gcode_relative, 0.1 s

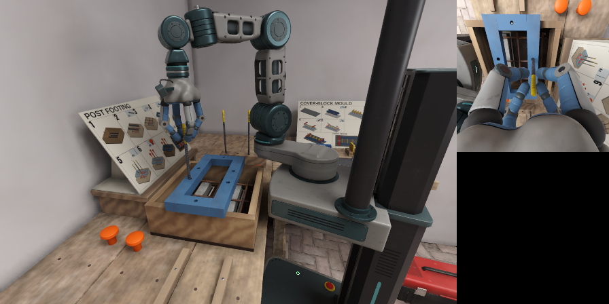R 404 227 295, 0 0 -100, 88 -48 0, 25, tips 0 -22 158, 22 0 157, 0 22 157, -22 0 158. Base. Camera 3 673 470, 46 -81 -37, -87 -48 -3

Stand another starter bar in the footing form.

G91 G1 X0.0 Y0.0 Z5.9 A0.0 B0.0 C0.0 S27.0
M100 (thumb) 0.0 -1.8 -0.7
M100 (index) 2.4 0.0 0.0
M100 (middle) 0.0 2.6 0.0
M100 (ring) -2.6 0.0 0.0
